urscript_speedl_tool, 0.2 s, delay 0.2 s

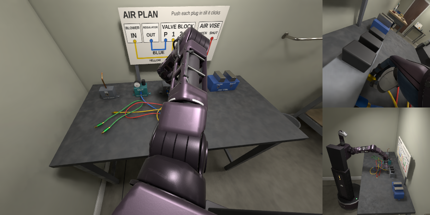R 94 481 590, -10 99 13, 99 10 2, 7, tips 10 27 104, 21 48 107, 5 45 106, -8 36 47, -18 35 43. Base. Head -71 48. Camera 532, 0 74 67, 100 0 0

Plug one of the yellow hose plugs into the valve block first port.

speedl(in_tool([-0.028, 0.009, -0.005, 0.00, 0.00, 0.00]), a=5)
rq_move(255)
set_thumb([-0.004, -0.013, 0.016])
set_index([0.000, 0.007, 0.005])
set_middle([0.000, 0.007, 0.005])
set_ring([0.000, 0.000, 0.000])
set_little([0.000, 0.000, 0.000])
set_base([0.001, -0.001, 0.01])
set_head([0.00, 0.00])
